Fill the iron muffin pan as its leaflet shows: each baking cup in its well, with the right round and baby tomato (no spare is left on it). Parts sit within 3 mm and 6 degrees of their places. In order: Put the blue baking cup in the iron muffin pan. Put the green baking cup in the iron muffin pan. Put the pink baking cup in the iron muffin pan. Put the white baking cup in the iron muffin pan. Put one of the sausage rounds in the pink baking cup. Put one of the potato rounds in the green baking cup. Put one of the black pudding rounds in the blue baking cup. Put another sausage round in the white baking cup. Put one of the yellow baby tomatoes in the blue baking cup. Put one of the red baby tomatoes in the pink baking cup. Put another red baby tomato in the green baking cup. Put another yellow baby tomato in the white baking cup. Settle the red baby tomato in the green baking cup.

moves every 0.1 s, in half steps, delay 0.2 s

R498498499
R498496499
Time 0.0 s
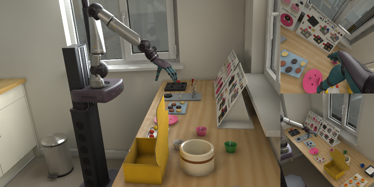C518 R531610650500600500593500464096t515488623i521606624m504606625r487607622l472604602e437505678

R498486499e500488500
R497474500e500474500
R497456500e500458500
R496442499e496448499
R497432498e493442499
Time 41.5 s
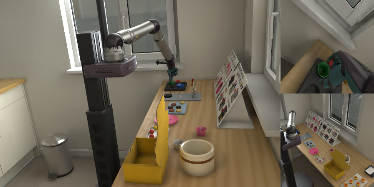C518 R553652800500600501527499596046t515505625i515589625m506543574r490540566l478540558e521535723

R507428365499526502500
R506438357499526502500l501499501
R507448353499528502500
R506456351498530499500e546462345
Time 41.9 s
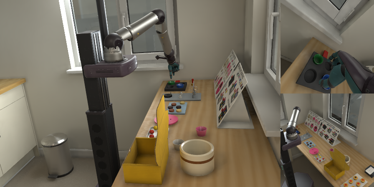C518 R555642782500600501538499592046t515505625i515589625m506543574r490540566l479540559e530520704

R505462348498532499500e536472345
R507468347500532500500
R508472345500534500500
R508476345499534502500
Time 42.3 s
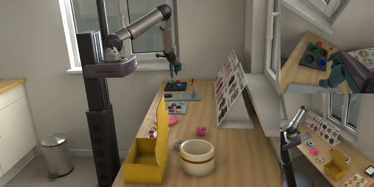C518 R557635756500600500555500584046t515505625i515589625m506543574r490540566l479539560e537515678

R508480345499536502500e494482370
R508482345500536500500
R508486345500538500500
R508488345500538500500
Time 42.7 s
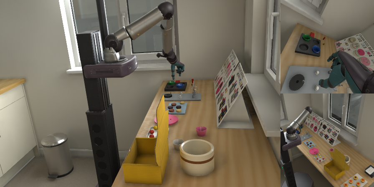C518 R558633735500600500568500573046t515505625i515589625m506543574r490540566l479539560e537513657

R508490345500538500500e462488383
R509492344500538500500e456488386
R509494344500540500500e450490389
R508496343499540502500e445490395
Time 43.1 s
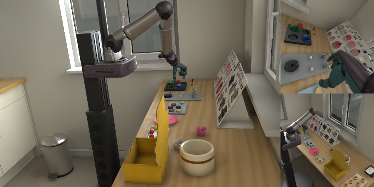C518 R560631711500600501582500558046t515505625i515589625m506543574r490540566l479539560e532511637

R506500344499540502500
R509502344498540499500
R508504345498540499500
R509504344500540500500e431496417
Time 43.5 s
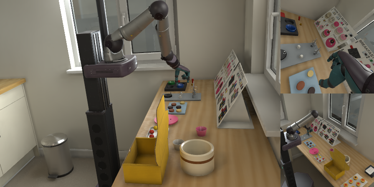C518 R562631687500600500592500539046t515505625i515589625m506543574r490540566l479539560e523509621

R508506343500538500500e429498423
R508508343500538500500e429500428
R509510344500538500500e433502437
R509512344500538500500e436504442
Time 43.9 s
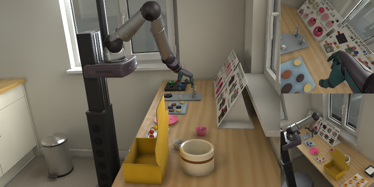C518 R563632663500600501598500519046t515505625i515589625m506543574r490540566l479539560e512509608

R508516345500536500500e441508448
R508518345500534500500e445512454
R508522348498534499500e451516459
R509524347497532500500e456518462
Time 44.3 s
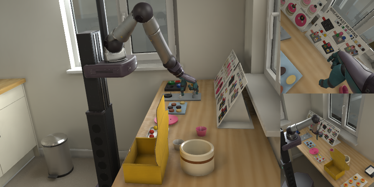C518 R565634639500600501600500499046t515505625i515589625m506543574r490540566l479539560e503510600

R508528348500532500500
R508532348500530500500
R509538351500528500500
R508544355498526499500
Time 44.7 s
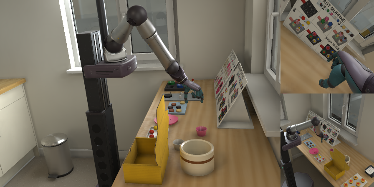C518 R567639615500600501598500482046t515505625i515589625m506543574r490540566l479539560e496513594

R508546368498524499500
R505548384498520499500
R502544410500516500500
R502540433
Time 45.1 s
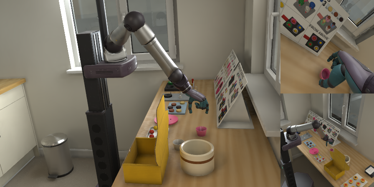C518 R569647592500600501595500468046t515505625i515589625m506543574r490540566l479539560e494520589

R501526460
R501514480
R498504493497502500500
hold
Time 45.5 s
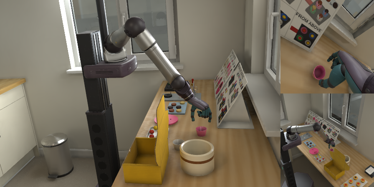C518 R569651585500600501594500465046t515505625i515589625m506543574r490540566l479539560e494525587

hold
hold
R498514503
R496532505e494538485
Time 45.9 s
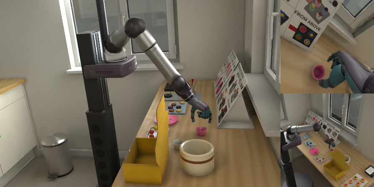C518 R569651585500600500593500464046t515505625i515589625m506543574r490540566l479539560e494525588

R496552505e493558479
R496560505e493566479
R496556505e497560485
R498544503e499552489
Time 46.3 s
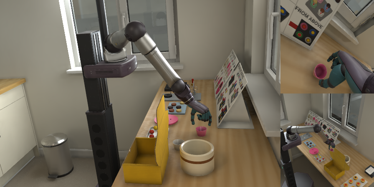C518 R569658585500600500593500464046t515505625i515589625m506543574r490540566l479539560e494532585

R498528503e498530493
R499514502e498518496
Re503508500
hold
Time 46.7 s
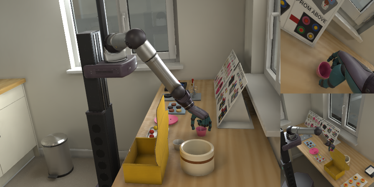C518 R568663585500600500593500464046t515505625i515589625m506543574r490540566l479539560e493538584

hold
hold
Rt500505500i500494500
Rt500511500i500488500
Rt500511500
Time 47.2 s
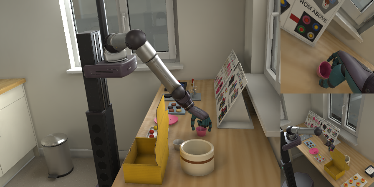C518 R569664585500600500593500464046t515505625i515588625m506543574r490540566l479539560e494538584

Rt500503500i500495500
hold
Rt500505499i501493499m500500498r500500497l500500498
R499496502m500500497
R499482502t501508499i501492499m500500497r500500497l501500497
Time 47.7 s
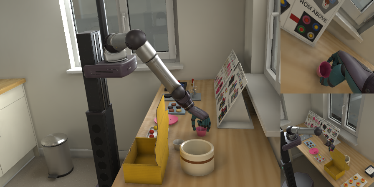C518 R568664585500600500593500464035t515512624i515579625m506543573r490540565l479539558e494538584

R498466506m500500497r500500497
R494448526500496500500m500500497r500500497l501500497
R492438552500494500500t500508500m500500497r500500497
R487436584500490500500
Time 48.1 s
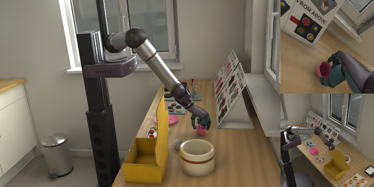C518 R568660586500600500594500465034t515512624i515578625m506543569r490540562l479539556e493535585

R481440610500488500500m500500497r500501498l500501498
R476446629500484500500
R473454640500484500500e511462519
R470460644500482500500m500501499r499501499l500501499
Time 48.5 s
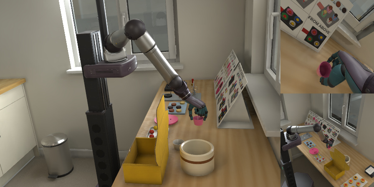C518 R566651601500600500595500470034t515512624i515578625m506544566r491540559l479540553e494525588

R468466646500482500500
R467472648502480501500
R467474650502478501500r500501499e541494525
R467478650500478500500e550502527
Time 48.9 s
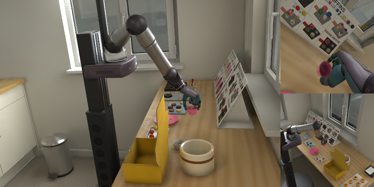C518 R561645626500600500598500481034t515512624i515578625m506544565r490541558l479541552e498521591

R469480649500478500500e556508532
R470484650500478500500
R473486650500476500500
R476488652500476500500e582520557
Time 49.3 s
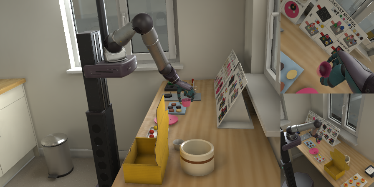C518 R557642649500600500600500493034t515512624i515578625m506544565r490542558l479541552e506522596

R479488652500476500500
R482490652502476501500
R485492651502476501500e585526583
R489492652500474500500e583528592
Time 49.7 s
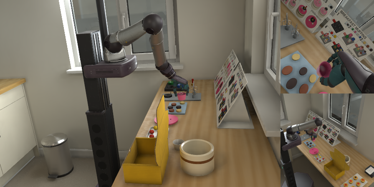C518 R555640670500600500600500504034t515512624i515578625m506544565r490542558l479541552e519525606

R493494653501474498500
R499496652501474498500
R503498651501476498500e567522612
R507498651500476500500e559522616
